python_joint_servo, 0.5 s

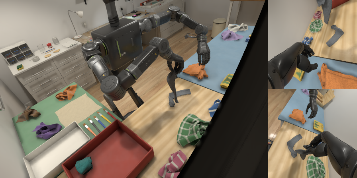R joints 78 19 -67 106 76 -78 10, 390 64 1081, -1 -6 -100, 30 95 -6, 0, tips 16 43 123, 21 57 126, 4 55 124, -13 51 122, -27 53 109. L joints 18 89 -31 106 115 -45 -48, 386 384 969, 5 -6 -100, -64 76 -7, 36, tips 15 -22 125, 21 -72 125, 4 -72 126, -13 -73 122, -28 -74 109. Torso joints 357. Base. Camera 843 -561 1619, -63 44 -64, 68 72 -17
right.servo_j([1.355, 0.324, -1.170, 1.847, 1.331, -1.364, 0.182])
right.gripper.move(0.000)
right.move_thumb(0.016, 0.043, 0.123)
right.move_index(0.021, 0.057, 0.126)
right.move_middle(0.004, 0.055, 0.124)
right.move_ring(-0.013, 0.051, 0.122)
right.move_little(-0.027, 0.053, 0.109)
left.servo_j([0.307, 1.547, -0.541, 1.851, 2.008, -0.786, -0.844])
left.gripper.move(0.036)
left.move_thumb(0.015, -0.022, 0.125)
left.move_index(0.021, -0.072, 0.125)
left.move_middle(0.004, -0.072, 0.126)
left.move_ring(-0.013, -0.073, 0.122)
left.move_little(-0.028, -0.074, 0.109)
torso.move(0.357)
base.move(0.000, 0.000, 0.000)

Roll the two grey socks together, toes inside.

right.servo_j([1.370, 0.103, -1.220, 1.681, 1.274, -1.337, 0.177])
right.move_thumb(0.017, 0.054, 0.118)
right.move_index(0.020, 0.046, 0.122)
right.move_middle(0.004, 0.052, 0.123)
left.servo_j([0.306, 1.545, -0.542, 1.851, 2.006, -0.785, -0.843])
left.move_thumb(0.015, -0.021, 0.125)
left.move_little(-0.028, -0.075, 0.109)
